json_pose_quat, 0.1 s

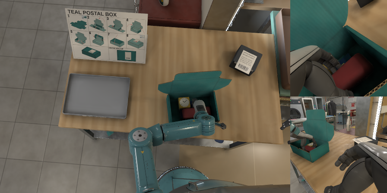R 309 -370 152, -13 70 -70, 96 26 9, 50, tips 15 14 124, 21 79 125, 4 80 125. L 469 -18 37, 0 0 -100, -100 0 0, 52, tips 15 -12 125, 21 -79 126, 4 -79 125. Base. Camera 183 267 1249, 31 -3 -95, -8 -100 0
{"right": {"position": [0.309, -0.370, 0.152], "rotation": [0.280, -0.547, -0.743, -0.264], "gripper": 0.050, "thumb": [0.015, 0.014, 0.124], "index": [0.021, 0.079, 0.125], "middle": [0.004, 0.080, 0.125]}, "left": {"position": [0.469, -0.018, 0.037], "rotation": [0.000, 0.707, -0.707, -0.001], "gripper": 0.052, "thumb": [0.015, -0.012, 0.125], "index": [0.021, -0.079, 0.126], "middle": [0.004, -0.079, 0.125]}, "base": [0.000, 0.000, 0.000]}

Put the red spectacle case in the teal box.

{"right": {"gripper": 0.051}, "left": {"gripper": 0.057, "thumb": [0.015, -0.010, 0.125], "index": [0.021, -0.082, 0.126], "middle": [0.004, -0.082, 0.125]}}
